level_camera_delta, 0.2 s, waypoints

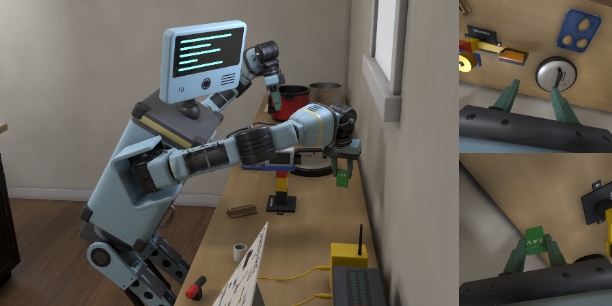R 341 621 1537, 11 97 23, -90 0 44, 35. L 172 492 1937, 21 98 -4, 16 1 99, 58. Base. Camera 792, -1 33 94, 100 3 0

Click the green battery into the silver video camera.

R480468504500461500489 L500499499 B500500500
